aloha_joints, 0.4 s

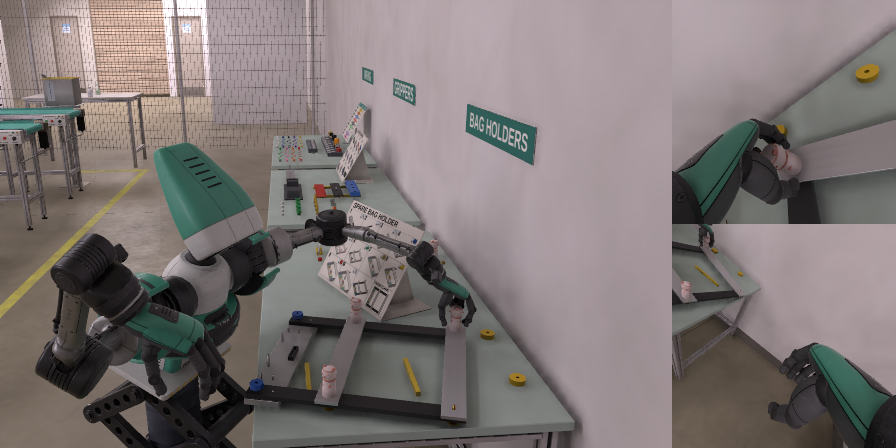R joints 128 66 -51 55 90 -116 -36, 474 -521 357, 0 1 -100, 83 56 1, 45, tips 15 17 124, 21 76 125, 4 76 125, -13 77 122, -28 79 109. L joints 123 67 -107 91 65 -68 62, 635 418 64, 0 -1 -100, -85 -52 1, 44, tips 14 -17 124, 24 -76 125, 6 -77 125, -10 -41 66, -22 -40 58. Torso joints 133. Base. Camera 984 -1095 821, -41 86 -30, 90 43 0
[2.140, 1.172, -1.868, 1.590, 1.134, -1.181, 1.075, 0.46, 0.014, -0.017, 0.124, 0.024, -0.076, 0.125, 0.006, -0.077, 0.125, -0.010, -0.041, 0.066, -0.022, -0.040, 0.058, 2.237, 1.159, -0.894, 0.965, 1.575, -2.020, -0.634, 0.46, 0.015, 0.017, 0.124, 0.021, 0.076, 0.125, 0.004, 0.076, 0.125, -0.013, 0.077, 0.122, -0.028, 0.079, 0.109, 0.133, 0.000, 0.000, 0.000]

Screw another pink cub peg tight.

[2.092, 0.873, -1.867, 1.324, 1.125, -1.672, 1.828, 0.46, 0.015, -0.017, 0.124, 0.024, -0.076, 0.125, 0.007, -0.077, 0.125, -0.010, -0.040, 0.066, -0.021, -0.039, 0.060, 2.238, 1.159, -0.894, 0.964, 1.575, -2.020, -0.634, 0.47, 0.015, 0.017, 0.124, 0.021, 0.077, 0.125, 0.004, 0.076, 0.125, -0.013, 0.076, 0.122, -0.028, 0.079, 0.109, 0.132, 0.000, 0.000, 0.000]
